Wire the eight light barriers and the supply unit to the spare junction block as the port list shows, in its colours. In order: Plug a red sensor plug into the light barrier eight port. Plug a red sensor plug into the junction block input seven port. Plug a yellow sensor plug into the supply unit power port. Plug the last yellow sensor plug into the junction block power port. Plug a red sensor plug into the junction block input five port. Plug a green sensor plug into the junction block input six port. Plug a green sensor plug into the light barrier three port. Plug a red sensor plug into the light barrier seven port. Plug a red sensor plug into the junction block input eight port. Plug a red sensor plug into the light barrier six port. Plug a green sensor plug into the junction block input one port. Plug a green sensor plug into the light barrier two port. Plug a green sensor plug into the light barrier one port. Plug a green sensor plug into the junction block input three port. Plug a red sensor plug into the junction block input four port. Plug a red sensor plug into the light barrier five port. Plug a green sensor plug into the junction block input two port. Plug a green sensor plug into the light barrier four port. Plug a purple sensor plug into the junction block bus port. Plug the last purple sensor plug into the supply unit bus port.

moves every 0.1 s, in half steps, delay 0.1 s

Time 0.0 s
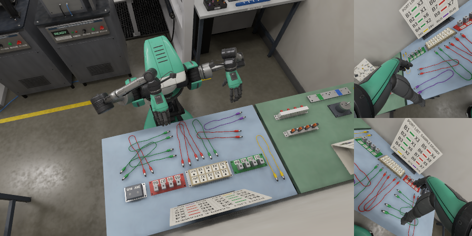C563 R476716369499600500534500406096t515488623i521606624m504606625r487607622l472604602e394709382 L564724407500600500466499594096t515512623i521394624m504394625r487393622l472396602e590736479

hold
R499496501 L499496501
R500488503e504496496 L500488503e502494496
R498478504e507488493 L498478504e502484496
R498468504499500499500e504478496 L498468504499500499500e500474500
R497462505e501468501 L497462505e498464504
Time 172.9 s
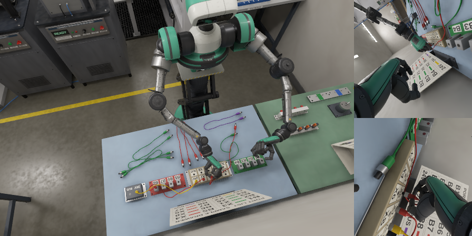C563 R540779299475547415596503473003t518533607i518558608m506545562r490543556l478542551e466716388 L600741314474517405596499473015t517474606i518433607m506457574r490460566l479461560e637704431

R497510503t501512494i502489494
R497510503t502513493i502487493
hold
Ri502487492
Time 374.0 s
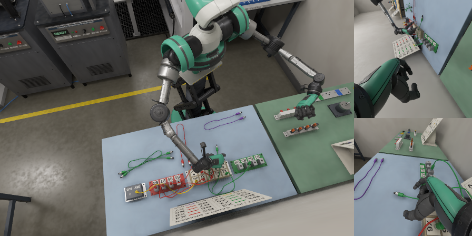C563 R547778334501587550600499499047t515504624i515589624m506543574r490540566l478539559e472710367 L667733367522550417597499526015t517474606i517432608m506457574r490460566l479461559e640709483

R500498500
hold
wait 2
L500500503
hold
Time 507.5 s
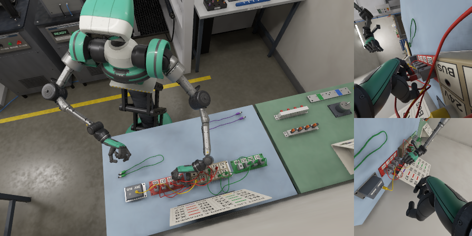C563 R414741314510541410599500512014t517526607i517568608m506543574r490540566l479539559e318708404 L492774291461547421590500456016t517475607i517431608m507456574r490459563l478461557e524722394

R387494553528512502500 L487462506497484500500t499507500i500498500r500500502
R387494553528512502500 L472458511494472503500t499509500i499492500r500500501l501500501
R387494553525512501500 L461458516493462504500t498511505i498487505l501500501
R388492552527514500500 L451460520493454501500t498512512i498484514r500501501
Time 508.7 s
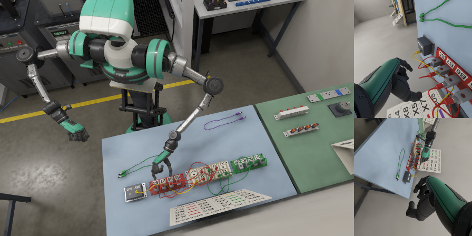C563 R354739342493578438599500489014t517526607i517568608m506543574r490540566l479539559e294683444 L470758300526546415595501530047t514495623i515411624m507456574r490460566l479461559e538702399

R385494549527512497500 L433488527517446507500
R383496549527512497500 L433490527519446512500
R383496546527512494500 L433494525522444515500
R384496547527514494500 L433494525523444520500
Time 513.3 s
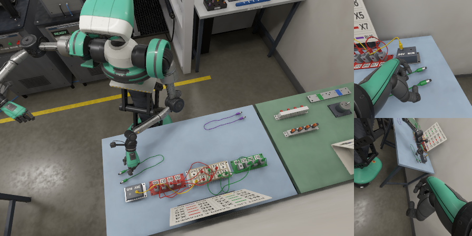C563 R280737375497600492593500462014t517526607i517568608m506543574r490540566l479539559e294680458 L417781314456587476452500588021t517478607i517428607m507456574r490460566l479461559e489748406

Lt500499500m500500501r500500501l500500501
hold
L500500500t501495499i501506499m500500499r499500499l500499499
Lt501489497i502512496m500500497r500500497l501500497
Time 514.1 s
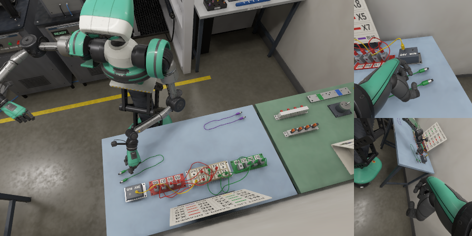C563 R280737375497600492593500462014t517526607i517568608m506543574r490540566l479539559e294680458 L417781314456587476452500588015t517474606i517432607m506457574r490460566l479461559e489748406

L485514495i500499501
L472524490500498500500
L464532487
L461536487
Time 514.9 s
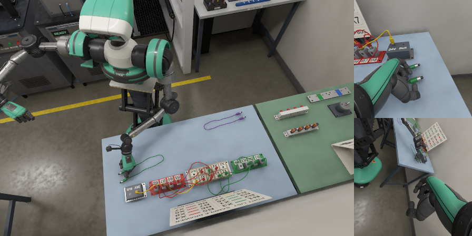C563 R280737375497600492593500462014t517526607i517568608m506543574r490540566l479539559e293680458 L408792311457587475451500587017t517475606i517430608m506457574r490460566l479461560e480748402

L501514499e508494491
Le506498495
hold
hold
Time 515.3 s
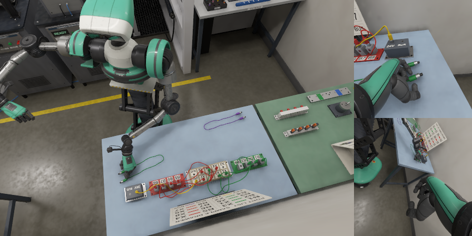C563 R280737375497600492593500462014t517526607i517568608m506543574r490540566l479539559e293680458 L408794311457587475450500587017t517475606i517430608m506457574r490460566l479461560e481747401

Lt500498500i500503500
Lt500495500i500505500
Li500505500
Li501505500
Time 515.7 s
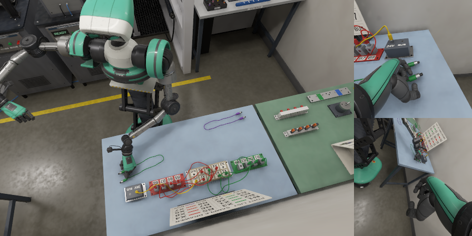C563 R280737375497600492593500462014t517526607i517568608m506543574r490540566l479539559e293680458 L408794311457587475450500587012t518472606i517434608m506457574r490460566l479461560e481747401

Li501505500
Lt500499500i501505500
Lt500498500i500505500
Lt500497500i499500500
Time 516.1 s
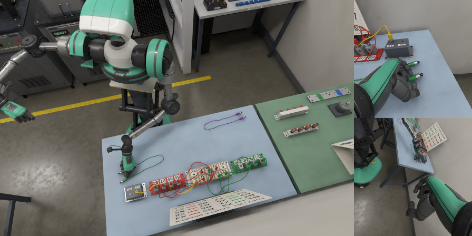C563 R280737375497600492593500462014t517526607i517568608m506543574r490540566l479539559e293680458 L408794311457587475450500587007t518470606i518439608m506457574r490460566l479461560e481747401

Lt500496500
Lt500501500i500501500
Lt500496498i501507497m500500499r500500499l500500499
Lt500492496i502511495m500500497r500500497l500500497
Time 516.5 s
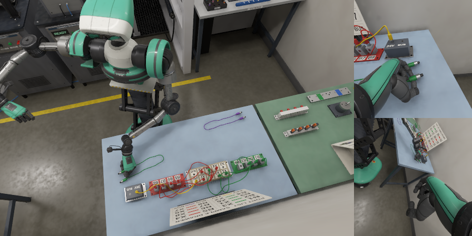C563 R280737375497600492593500462014t517526607i517568608m506543574r490540566l479539559e293680458 L408794311457587475450500587005t518468606i518440608m506457574r490460566l479461560e481747401

L500502500t501488494i502512493m500500497l501500497
Lt500492496i501507496m500500497r500500497
Lt500497499i501504499m500500497r500500497l501499497
Lm500500497
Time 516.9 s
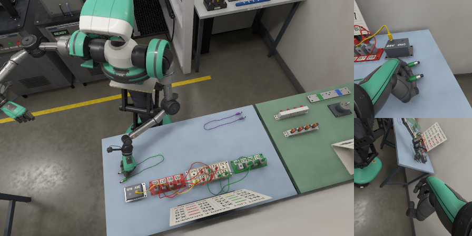C563 R280737375497600492593500462014t517526607i517568608m506543574r490540566l479539559e293680458 L408794311457587475450500587002t518466605i518442607m506457570r490460563l479461557e481747401

Lt500496498i501506498m500500497r500500497l500500498
Lt500494497i501507496m500500497r500499497l500500498
Lt501493496i502509495m500500497l500500498
Lt501491495i502510494m500500497r500499498l500499498
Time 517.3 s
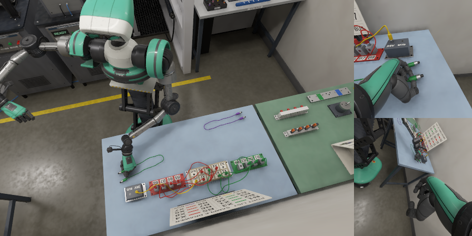C563 R280737375497600492593500462014t517526607i517568608m506543574r490540566l479539559e293680458 L408794311457587475450500587002t518466606i519442607m507457566r490460559l479460553e481747401

L500500500t501490495i502511494r500499498
L500496500t500495497i500507496m500499498l500499499
L500492500t500498499i500505498l500499499
L500482500m500499499r500499499
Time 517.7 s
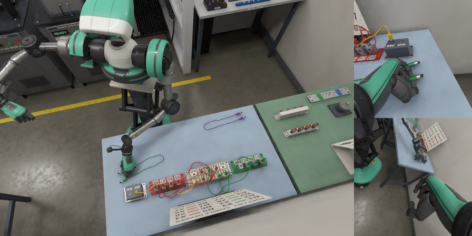C563 R280737375497600492593500462014t517526607i517568608m506543574r490540566l479539559e293680458 L408794311457587475450500587003t518466605i518442607m507456563r490459557l478459552e481747401

L500470500
L500458500r499499499
L501452499
L501456499
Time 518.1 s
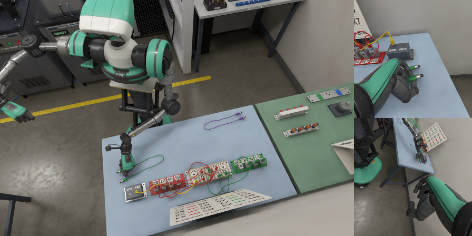C563 R280737375497600492593500462014t517526607i517568608m506543574r490540566l479539559e293680458 L408786311457587475451500587003t518466606i518441608m507455563r490458556l478458551e482747400

L501468499
L500482500
hold
hold
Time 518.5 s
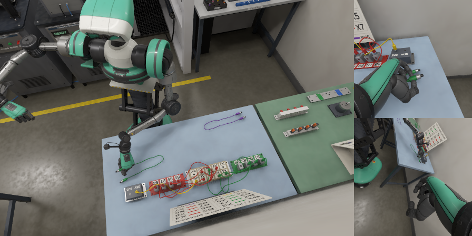C563 R280737375497600492593500462014t517526607i517568608m506543574r490540566l479539559e293680458 L408782311457587475451500587003t518466606i518441608m507455563r490458556l478458551e482747400

hold
L501492501501506499500
L505484503503514495500e521490484
L511468503505526488500
L517456507507538481500
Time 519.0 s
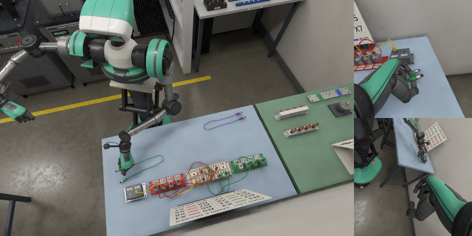C563 R280737375497600492593500462014t517526607i517568608m506543574r490540566l479539559e293680458 L409780311458588479456500590003t518466606i518441608m507455563r490458556l478458551e486745397

L521442508507548475500t500496498i501507497r500499500
L525436510506554473500t500494497i501508496
L526432511504558472500t501493497i502509495
L526432514502558469500t501492496i502510494
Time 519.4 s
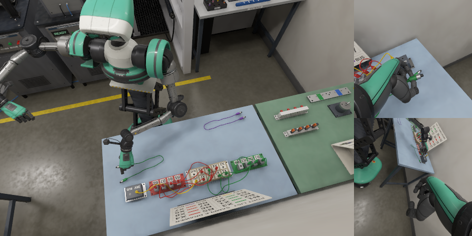C563 R280737375497600492593500462014t517526607i517568608m506543574r490540566l479539559e294680458 L413768314470595496490501599003t518466606i518442608m507455563r490457556l478458551e495738389

L526432514499560469500t501490495i502511493
L527434516495560470500
L527434516493558471500t501488494i503513493
L527434516489558472500e538450471
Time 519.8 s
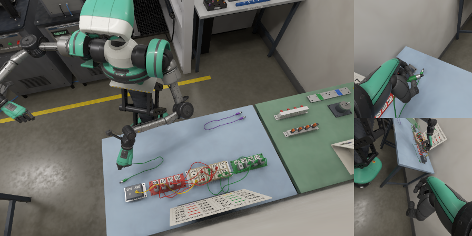C563 R280737375497600492593500462014t517526607i517568608m506543574r490540566l479539559e294680458 L420755318491600501532501595002t518466606i518442607m507455563r490457556l478458551e503729382

L527432516487558474500e540448475
L527432516483558475500
L527432516480558478500
L526434517480558480500
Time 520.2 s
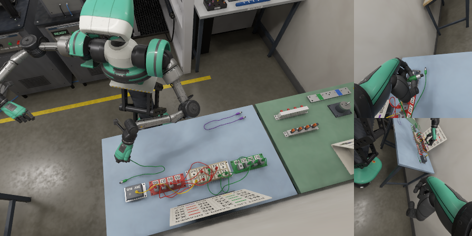C563 R280737375497600492593500462014t517526607i517568608m506543574r490540566l479539559e294680458 L426741321509599490568501574002t518466606i518442607m507455563r490457556l478458551e512719379

L526434517478558482500
L527434516475556484500
L527432516472556487500
L527432516472556490500
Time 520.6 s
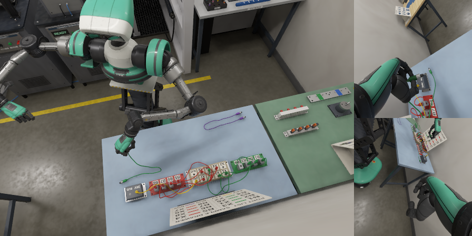C563 R280737375497600492593500462014t517526607i517568608m506543574r490540566l479539559e294680458 L432727323513594468592501540002t518466606i518442607m507455563r490457556l478458551e520711380

L525428516475554493500
L525422516475548496500
L525410513477536499500
L525400513482526500500
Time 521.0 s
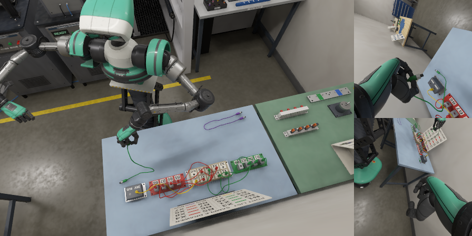C563 R280737375497600492593500462014t517526607i517568608m506543574r490540566l479539559e294680458 L436712326502585448600500504002t518466606i518442607m507455563r490457556l478458551e528703384

L523390511486516499500
L521384511487512501500
L518382508487508501500
L514382506487508501500
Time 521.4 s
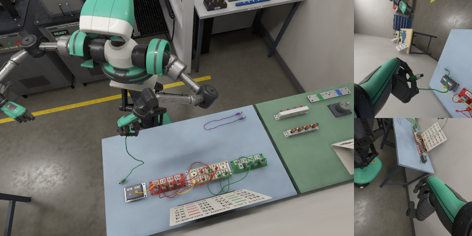C563 R280737375497600492593500462014t517526607i517568608m506543574r490540566l479539559e294680458 L441689329495579439600500492002t518466606i518442607m507455563r490457556l478458551e528696381

L510380505489508502500t500490496i502511494
L507382505489510502500t500494498i501508496
L505392503489508502500t500495498i501506497
L503408503489506502500
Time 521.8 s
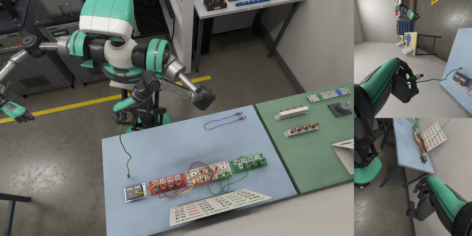C563 R280737375497600492593500462014t517526607i517568608m506543574r490540566l479539559e293680458 L443664329490573433599500485003t518466606i518442608m507455563r490457556l478458551e522688373

L501434501493504501500
L501458501496502501500
L501480499497502500500
L501492499
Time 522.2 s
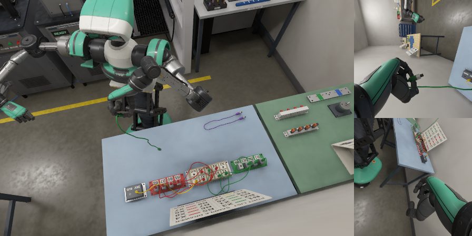C563 R280737375497600492593500462014t517526607i517568608m506543574r490540566l479539559e293680458 L443652330487570430598500483003t518466606i518442608m507455563r490457556l478458551e519683369

hold
hold
hold
hold
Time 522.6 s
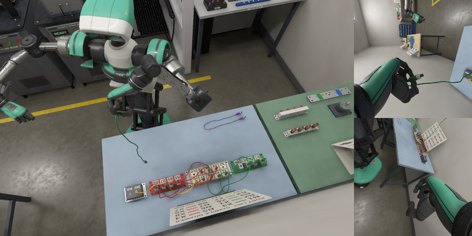C563 R280737375497600492593500462014t517526607i517568608m506543574r490540566l479539559e293680458 L443651330487570429598500482003t518466606i518442608m507455563r490457556l478458551e518683369

hold
hold
hold
hold
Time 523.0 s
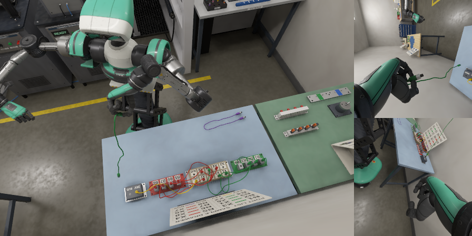C563 R280737375497600492593500462014t517526607i517568608m506543574r490540566l479539559e293680458 L443651330487570429598500482003t518466606i518442608m507455563r490457556l478458551e518683369

hold
hold
hold
hold
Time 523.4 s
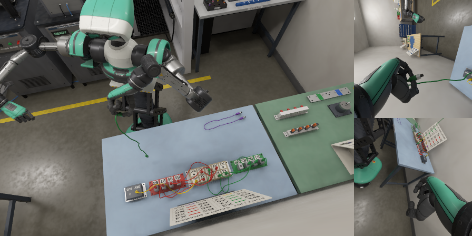C563 R280737375497600492593500462014t517526607i517568608m506543574r490540566l479539559e294680458 L443651330487570429598500482003t518466606i518442608m507455563r490457556l478458551e518683369

hold
hold
hold
hold
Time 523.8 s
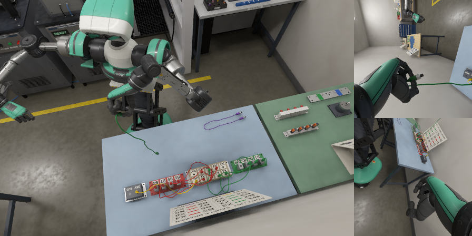C563 R280737375497600492593500462014t517526607i517568608m506543574r490540566l479539559e294680458 L443651329487570429598500482003t518466606i518442608m507455563r490457556l478458551e518683369

hold
hold
hold
hold
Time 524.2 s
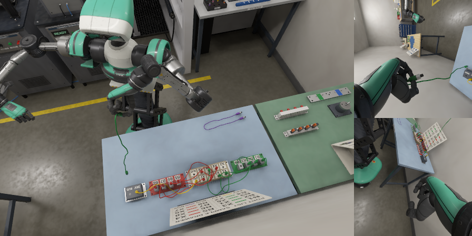C563 R280737375497600492593500462014t517526607i517568608m506543574r490540566l479539559e293680458 L443651329487570429598500482003t518466606i518442608m507455563r490457556l478458551e518683369

hold
hold
hold
hold
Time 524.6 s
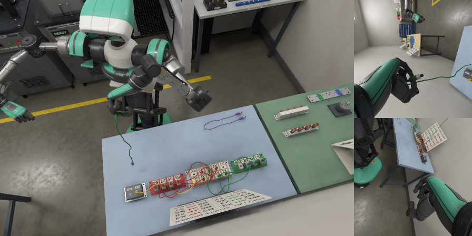C563 R280737375497600492593500462014t517526607i517568608m506543574r490540566l479539559e293680458 L443651330487570429598500482003t518466606i518442608m507455563r490457556l478458551e518683369

hold
hold
hold
hold
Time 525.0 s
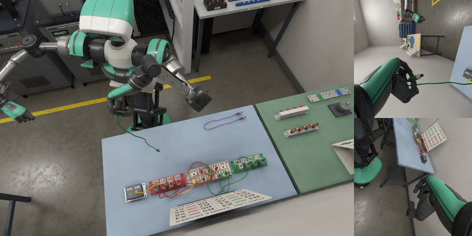C563 R280737375497600492593500462014t517526607i517568608m506543574r490540566l479539559e293680458 L443651330487570429598500482003t518466606i518442608m507455563r490457556l478458551e518683369

hold
hold
hold
hold
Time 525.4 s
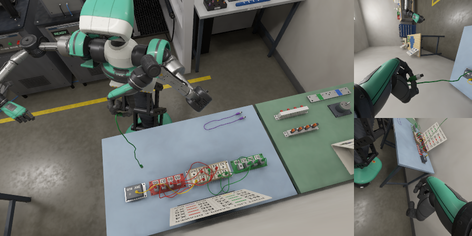C563 R280737375497600492593500462014t517526607i517568608m506543574r490540566l479539559e293680458 L443651329487570429598500482003t518466606i518442608m507455563r490457556l478458551e518683369

hold
hold
hold
hold
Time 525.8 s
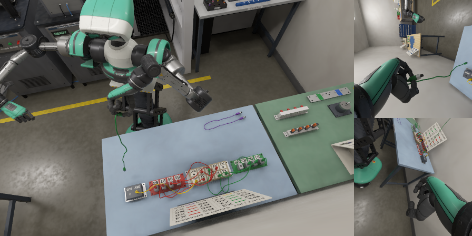C563 R280737375497600492593500462014t517526607i517568608m506543574r490540566l479539559e293680458 L443651329487570429598500482003t518466606i518442608m507455563r490457556l478458551e518683369

hold
hold
hold
hold
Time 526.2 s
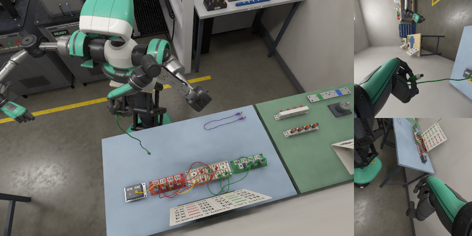C563 R280737375497600492593500462014t517526607i517568608m506543574r490540566l479539559e293680458 L443651330487570429598500482003t518466606i518442608m507455563r490457556l478458551e518683369

hold
hold
hold
hold
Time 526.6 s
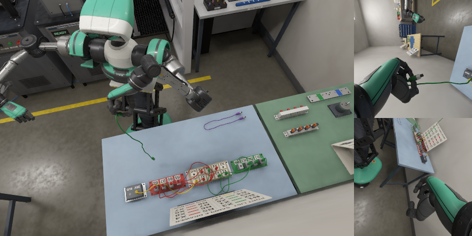C563 R280737375497600492593500462014t517526607i517568608m506543574r490540566l479539559e293680458 L443651330487570429598500482003t518466606i518442608m507455563r490457556l478458551e518683369

hold
hold
hold
hold
